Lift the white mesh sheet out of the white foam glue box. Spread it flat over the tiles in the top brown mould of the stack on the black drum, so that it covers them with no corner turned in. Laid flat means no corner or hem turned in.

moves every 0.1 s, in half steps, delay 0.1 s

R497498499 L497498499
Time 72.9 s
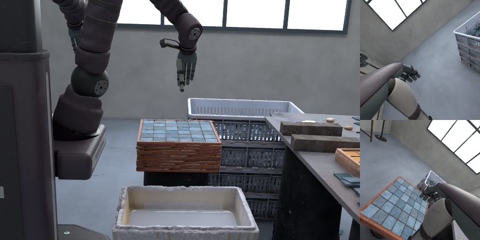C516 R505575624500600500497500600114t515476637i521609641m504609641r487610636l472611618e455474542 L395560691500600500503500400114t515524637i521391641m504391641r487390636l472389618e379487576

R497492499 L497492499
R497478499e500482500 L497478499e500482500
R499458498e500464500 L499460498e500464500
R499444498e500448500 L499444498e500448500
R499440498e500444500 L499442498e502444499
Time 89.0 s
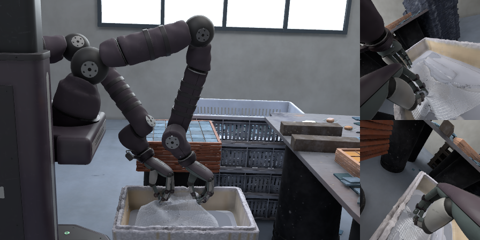C516 R523665570493600500600507504000t514534639i521544642m505544640r487542636l473544621e516520567 L489665565502599483402505519000t514455637i524456641m504459640r487458636l473456621e412538593

hold
hold
hold
hold
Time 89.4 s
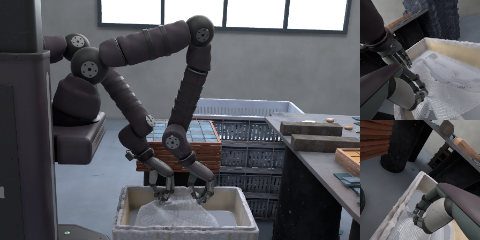C516 R523665570493600500600507504000t514534639i521544642m505544640r487542636l473544621e516520567 L489665565502599483402505519000t514455637i524456641m504459640r487458636l473456621e412538593

hold
hold
hold
hold
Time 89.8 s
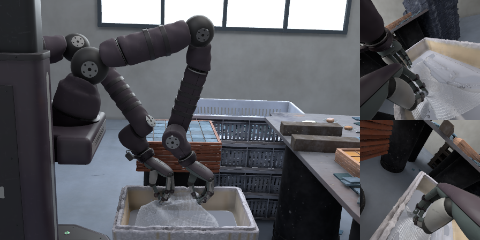C516 R523665570493600500600507504000t514534639i521544642m505544640r487542636l473544621e516520567 L489666565502599483402505519000t514455637i524456641m504459640r487458636l473456621e412538593

hold
hold
hold
hold
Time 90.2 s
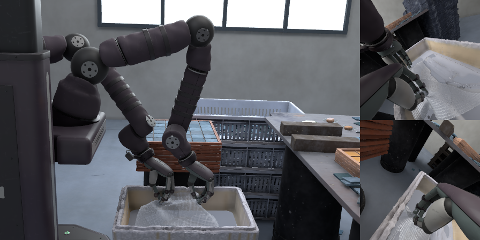C516 R523666570493600500600507504000t514534639i521544642m505544640r487542636l473544621e516520567 L489666565502599483402505519000t514455637i524456641m504459640r487458636l473456621e412538593

hold
hold
hold
hold
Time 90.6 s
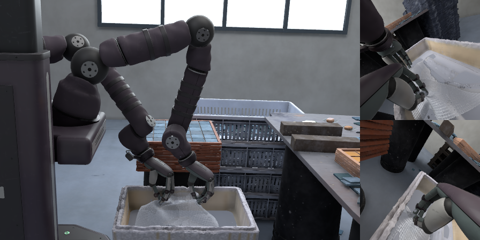C516 R523666570493600500600507504000t514534639i521544642m505544640r487542636l473544621e516520567 L489666565502599483402505519000t514455637i524456641m504459640r487458636l473456621e412538593

hold
hold
hold
hold
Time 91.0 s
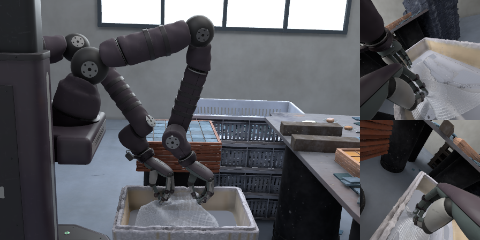C516 R523666570493600500600507504000t514534639i521544642m505544640r487542636l473544621e516520567 L489666565502599483402505519000t514455637i524456641m504459640r487458636l473456621e412538593

hold
hold
hold
hold
